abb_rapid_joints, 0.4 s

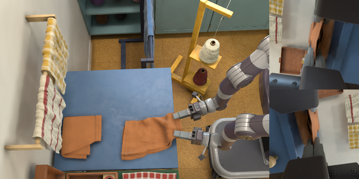R joints -25 51 73 56 11 -85 -89, 521 -21 847, 97 24 -10, 10 0 99, 6. L joints -15 49 76 57 2 -86 -89, 525 67 849, 97 -24 -9, -10 0 -100, 7. Torso joints 734. Base. Camera 671 440 2246, 3 -40 -91, -100 3 -5
T_ROB_R: MoveAbsJ [-25.0,50.6,73.1,56.4,10.9,-84.7,-88.7], vmax, fine, tool0;
T_ROB_R: g_MoveTo 5.9;
T_ROB_L: MoveAbsJ [-15.5,49.0,75.6,57.2,1.6,-86.5,-88.8], vmax, fine, tool0;
T_ROB_L: g_MoveTo 6.9;
Set_torso [733.8];
Set_base [0.0,0.0,0.0];

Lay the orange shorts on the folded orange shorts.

T_ROB_R: MoveAbsJ [-20.2,38.9,68.9,62.9,6.1,-72.1,-88.9], vmax, fine, tool0;
T_ROB_R: g_MoveTo 3.2;
T_ROB_L: MoveAbsJ [-13.0,37.8,70.7,63.1,-0.9,-73.8,-88.1], vmax, fine, tool0;
T_ROB_L: g_MoveTo 4.2;
